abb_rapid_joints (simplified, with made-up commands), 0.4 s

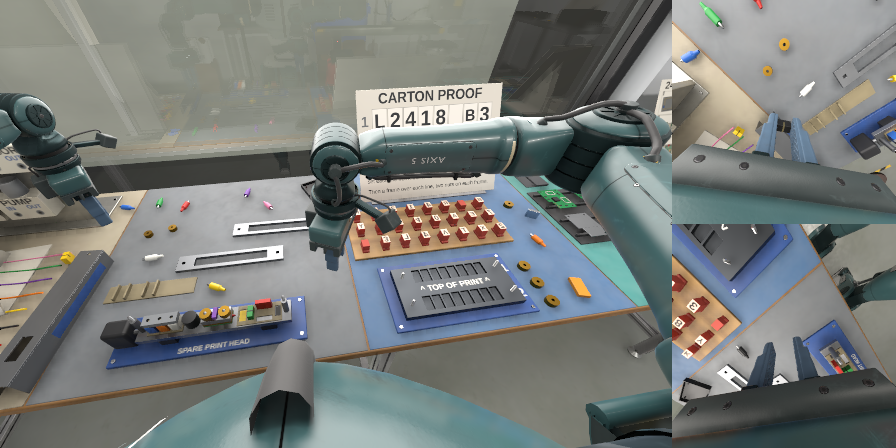R joints 91 26 -94 107 -91 86 17, 404 -53 925, 0 0 -100, -90 44 0, 26. L joints 93 46 -100 56 96 -86 -44, 573 414 931, -1 1 -100, -80 -60 1, 19. Torso joints 376. Base. Head -8 45. Camera 110 -11 1306, 70 -10 -71, -14 -99 0
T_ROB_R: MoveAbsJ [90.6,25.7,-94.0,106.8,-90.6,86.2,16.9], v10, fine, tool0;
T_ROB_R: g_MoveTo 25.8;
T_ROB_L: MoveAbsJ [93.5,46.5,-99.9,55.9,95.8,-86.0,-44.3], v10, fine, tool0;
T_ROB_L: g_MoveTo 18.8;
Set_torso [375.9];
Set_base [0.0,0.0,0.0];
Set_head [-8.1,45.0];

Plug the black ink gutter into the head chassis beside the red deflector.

T_ROB_R: MoveAbsJ [90.6,33.6,-94.1,108.1,-90.8,86.5,16.9], v150, fine, tool0;
T_ROB_L: g_MoveTo 0.0;
